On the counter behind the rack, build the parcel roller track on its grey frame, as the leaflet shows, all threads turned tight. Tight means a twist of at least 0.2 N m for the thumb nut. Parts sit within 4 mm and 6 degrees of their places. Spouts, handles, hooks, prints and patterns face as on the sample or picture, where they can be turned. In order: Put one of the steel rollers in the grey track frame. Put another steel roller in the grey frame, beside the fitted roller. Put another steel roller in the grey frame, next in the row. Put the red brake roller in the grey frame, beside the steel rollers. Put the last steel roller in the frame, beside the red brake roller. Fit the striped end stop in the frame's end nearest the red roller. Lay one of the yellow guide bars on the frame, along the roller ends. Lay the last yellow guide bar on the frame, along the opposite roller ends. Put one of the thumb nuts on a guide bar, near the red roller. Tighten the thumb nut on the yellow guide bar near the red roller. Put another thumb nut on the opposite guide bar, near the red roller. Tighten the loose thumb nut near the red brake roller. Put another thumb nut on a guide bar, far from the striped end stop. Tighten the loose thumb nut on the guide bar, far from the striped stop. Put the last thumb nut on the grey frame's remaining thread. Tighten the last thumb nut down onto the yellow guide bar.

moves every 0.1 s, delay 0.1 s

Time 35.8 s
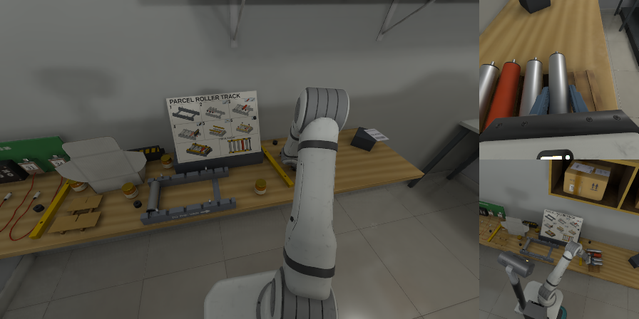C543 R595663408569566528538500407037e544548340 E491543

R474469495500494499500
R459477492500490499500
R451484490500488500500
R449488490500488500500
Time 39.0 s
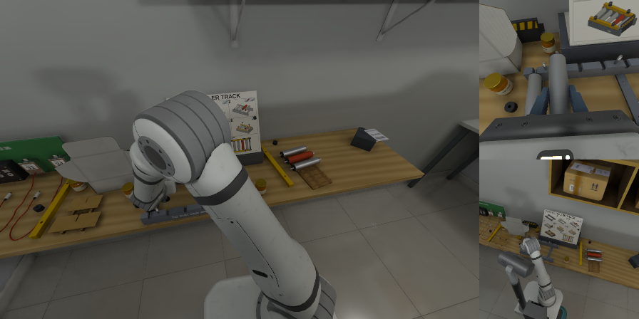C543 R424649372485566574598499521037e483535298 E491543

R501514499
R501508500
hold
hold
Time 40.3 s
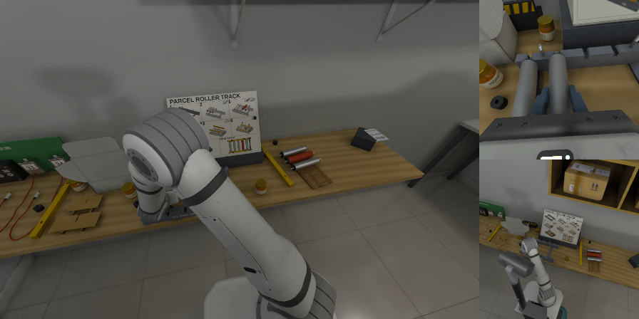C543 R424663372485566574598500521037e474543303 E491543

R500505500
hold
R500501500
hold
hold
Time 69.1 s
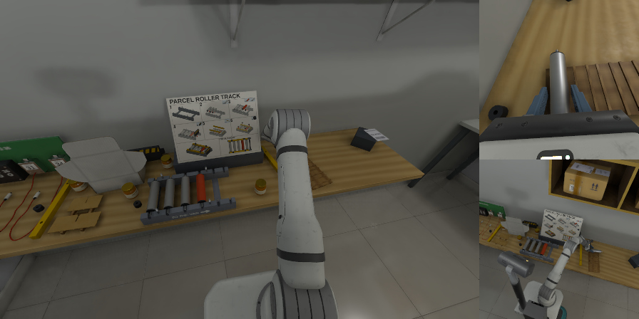C543 R577666446566570527537500407044e535568356 E491543

R504504501
hold
hold
hold
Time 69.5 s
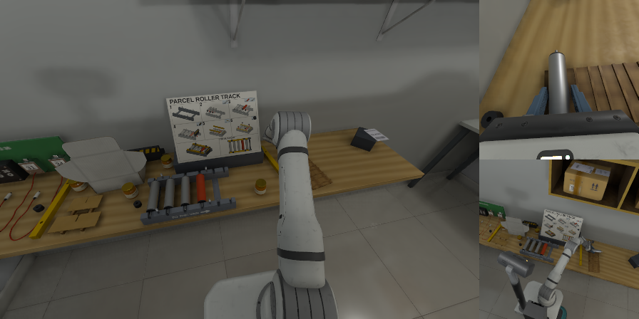C543 R579668447566570527537500407044e536570357 E491543

hold
R500500500500500500460
R500500500500500500460
R500500500500500500460
R500499500500500500462
hold
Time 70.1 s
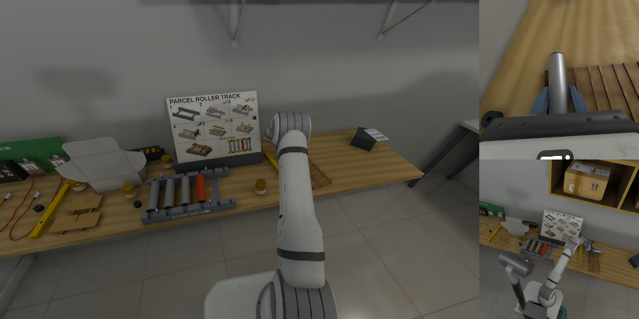C543 R579668447566570527537500407037e536570357 E491543

hold
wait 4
R500492499
R500483499
R497472497500499500500
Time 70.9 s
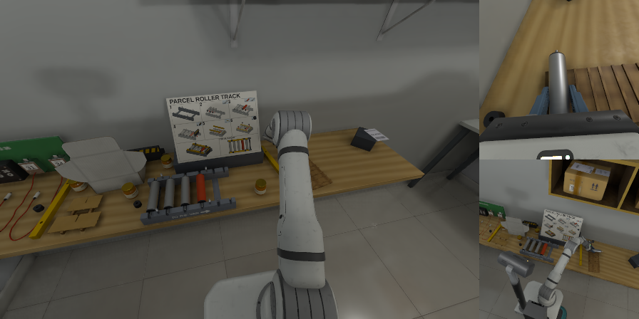C543 R579666447566570527538500407037e536569356 E491543

R493466494500497500500
R480468485500492500500
R467475476500487500500
R461482471500484499500
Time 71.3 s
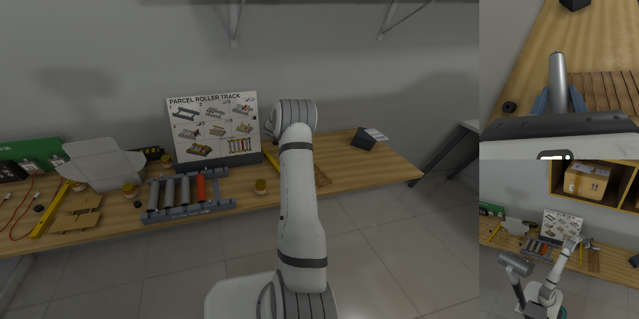C543 R573653443564570533546500411037e534558350 E491543

R460487469500484500500
R459489469500484500500
R458489469500484500500
R457491469499484500500
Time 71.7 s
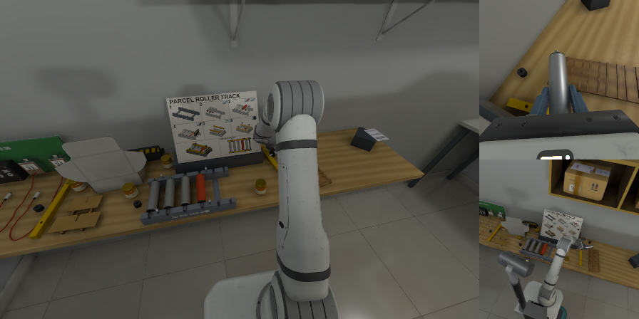C543 R557647431555569546564500423037e528543336 E491543

R457492469499483500500
R457492470500483500500
R457493470500484500500
R455494471500483500500
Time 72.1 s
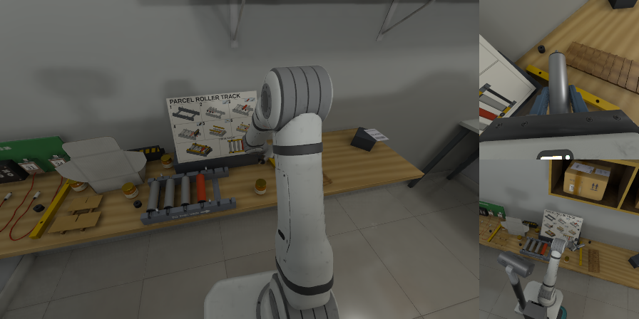C543 R536643416540569560583500444037e523533322 E491543

R454495472500483500500
R453495473499483500500
R452496474499482501500
R452497475500481501500
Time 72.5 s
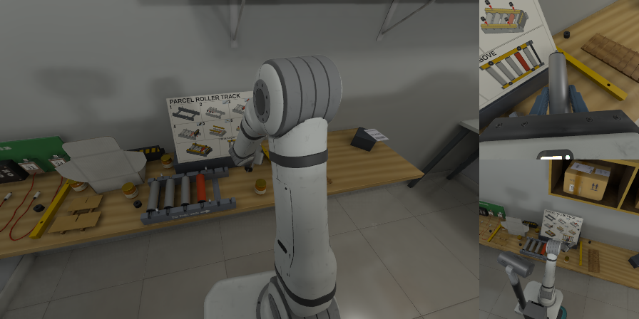C543 R518641406526569567593499464037e519527311 E491543

R452498475500482500500
R451499475500482500500
R450500475500481501500
R450501474500481501500
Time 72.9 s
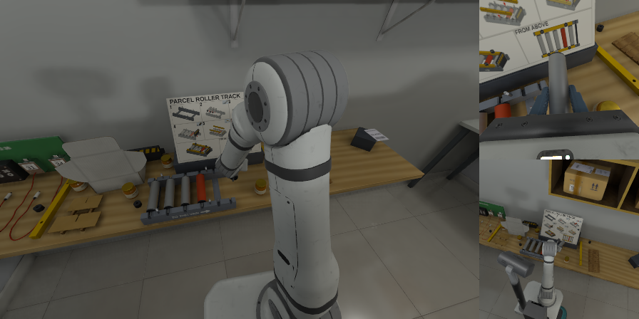C543 R494640393504569572600500495037e516524302 E491543

R453505475500482500500
R463516481500486500500
R474527489500490500500
R487528496
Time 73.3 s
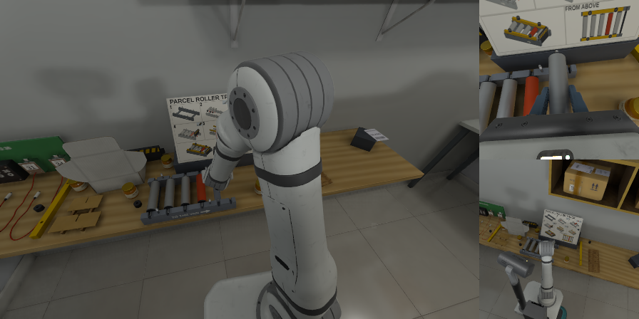C543 R476645383487570571598500518037e511524300 E491543

R496523499
R500514499
R500508500
hold
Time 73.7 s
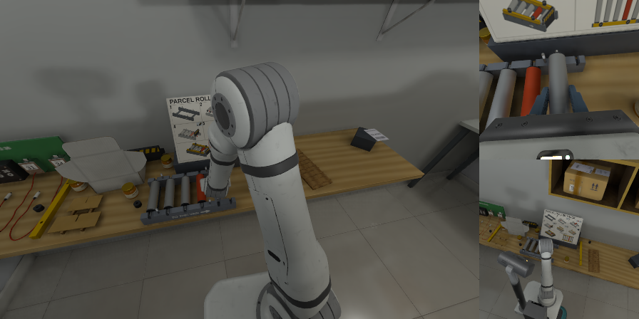C543 R474654382485570570598500521037e505528307 E491543

hold
hold
R501506500
R501513500
R500515500
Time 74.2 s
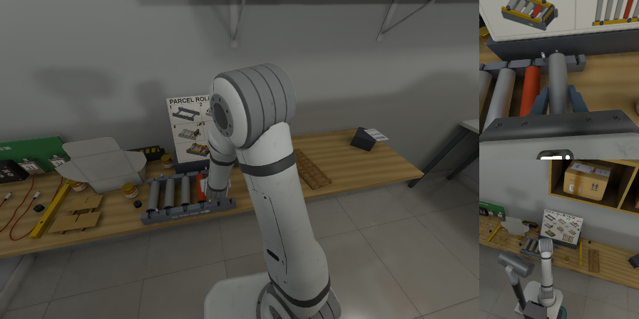C543 R474656383485570570598500521037e504529309 E491543

R500513500
R500511499
R500510500
R500508500
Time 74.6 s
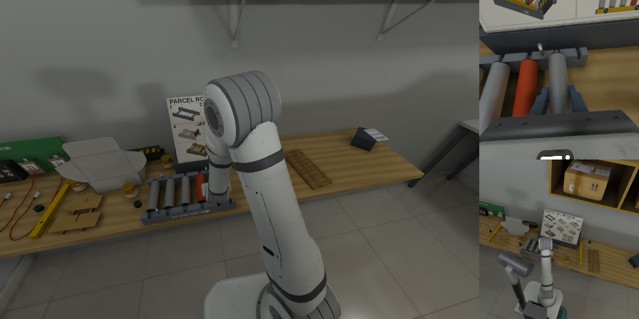C543 R474662382485570570598500521037e501533314 E491543

R500505500
hold
hold
hold
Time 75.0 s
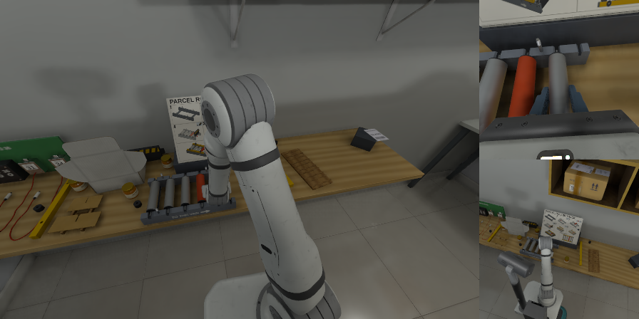C543 R474664382485570570598500521037e499535316 E491543

R500500500500501500510
R500500500501501501507
hold
R501500500500500500500
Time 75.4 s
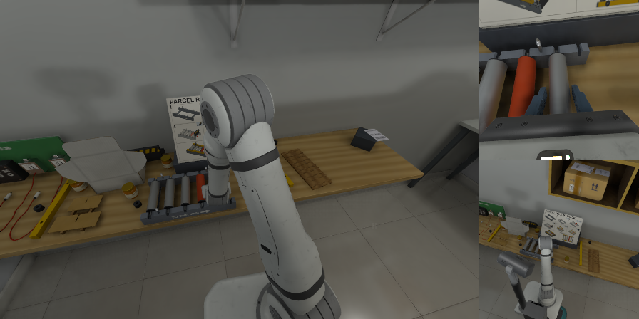C543 R474664382486569571598500520047e499535316 E491543

hold
R500500500
hold
hold
hold
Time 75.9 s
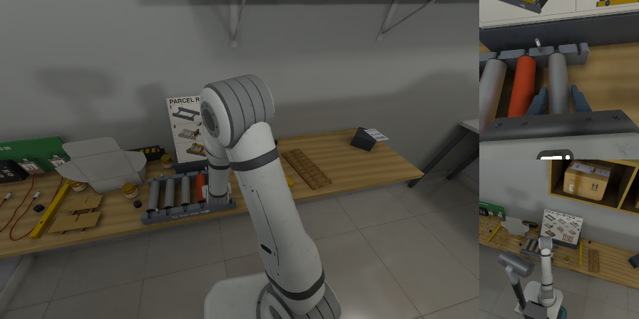C543 R474664382486569571598500520044e499535316 E491543

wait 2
E508500
E532502
E564504
E595506
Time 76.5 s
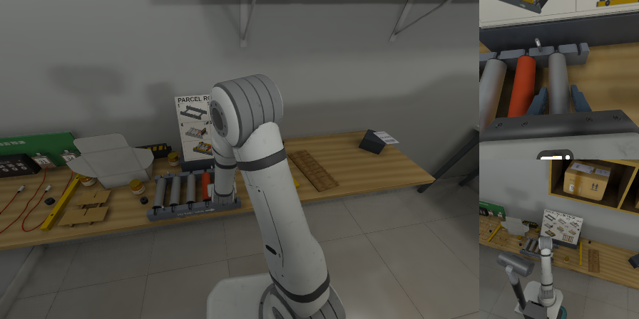C543 R485664384491569572599500513044e505535316 E495543

E614507
E616507
E599506
E567504
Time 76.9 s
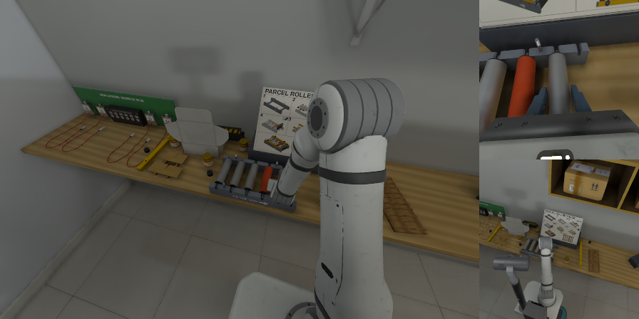C545 R548664377520569569596500472044e540534307 E519544

hold
hold
hold
hold
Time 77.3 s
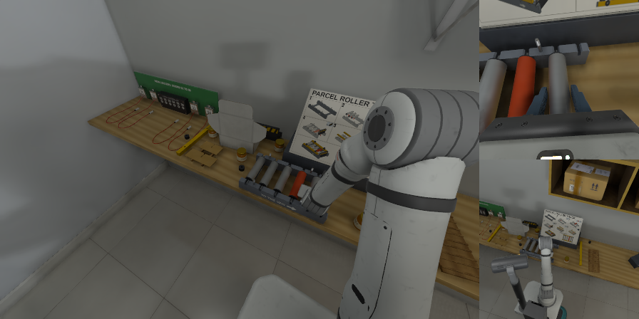C545 R581663363535569563587500451044e557534296 E532545

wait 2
R500493500
R500485500
R500475499
R503468498
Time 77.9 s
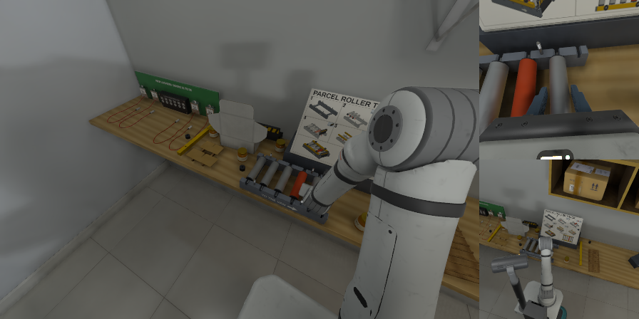C545 R582660362536569563587500451044e556532293 E532545

R515466494501503500500
R529469489501506500500
R539477485501508500500
R544483482501509500500
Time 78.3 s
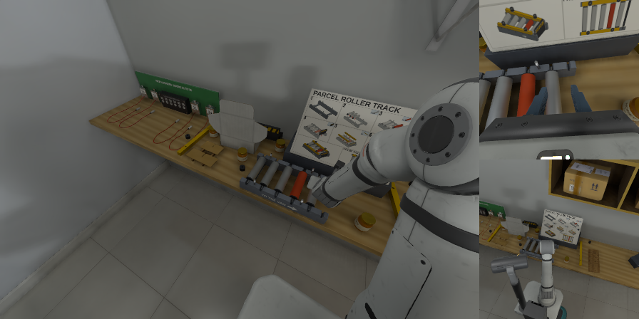C545 R588647360538569562585501447044e557524279 E532545

R546486481502510501500
R545486481503511501500
R541487482504511502500
R535487485504510504500
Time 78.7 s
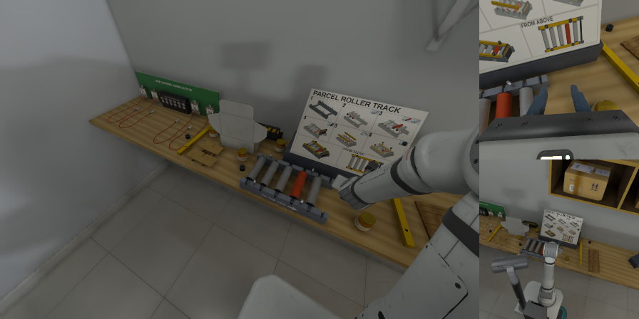C545 R608640352546568558576504435044e562521270 E532545

R527489489504509504500
R519492492503507503500
R511495495502504502500
R506497497502502502500
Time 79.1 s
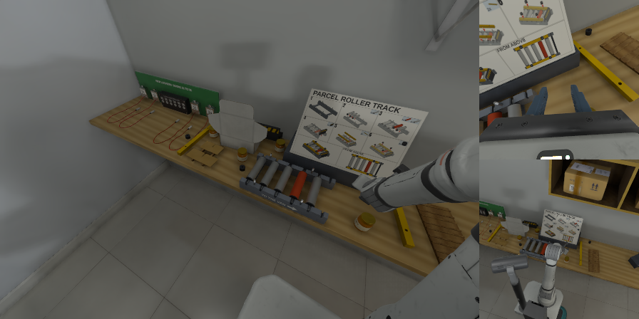C545 R620635346549567555567512426044e564520265 E532545

hold
hold
hold
R500500500
